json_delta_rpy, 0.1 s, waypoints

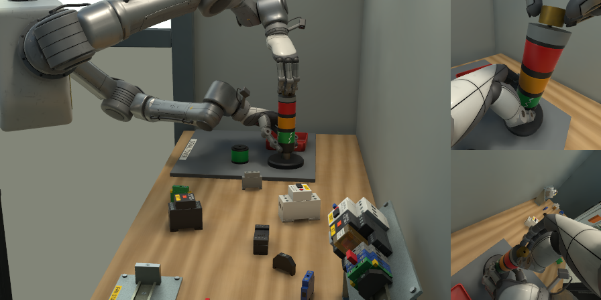R 729 -72 233, 1 0 -100, -26 -97 0, 24, tips 15 30 134, 25 69 136, 6 70 136, -11 67 132. L 727 -72 67, 23 -66 -72, -94 -33 0, 41, tips 14 -23 134, 25 -79 135, 7 -81 135, -11 -74 131. Base. Camera -206 -1614 656, 41 85 -32, 90 -44 -1

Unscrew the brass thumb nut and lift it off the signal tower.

{"right": {"position": {"x": 0.9, "y": 0.1, "z": -0.2}, "rotation": {"roll": 0.0, "pitch": 0.1, "yaw": 4.8}, "grip": 0.20, "thumb": {"thumb_x": 0.0, "thumb_y": 3.5, "thumb_z": -1.1}, "index": {"index_x": -0.1, "index_y": -2.7, "index_z": -0.3}, "middle": {"middle_x": 0.0, "middle_y": -0.8, "middle_z": -0.6}, "ring": {"ring_x": 0.0, "ring_y": -3.8, "ring_z": 0.0}}, "left": {"position": {"x": 0.1, "y": 0.6, "z": -6.3}, "rotation": {"roll": 0.3, "pitch": 0.2, "yaw": 0.1}, "grip": 0.26, "thumb": {"thumb_x": 4.0, "thumb_y": -39.0, "thumb_z": -14.0}, "index": {"index_x": -2.9, "index_y": 26.5, "index_z": -8.0}, "middle": {"middle_x": -0.1, "middle_y": 15.2, "middle_z": -4.2}, "ring": {"ring_x": 0.0, "ring_y": -1.4, "ring_z": 0.1}}, "base": {"forward": -0.1, "left": -0.1, "turn_left": 0.0}}
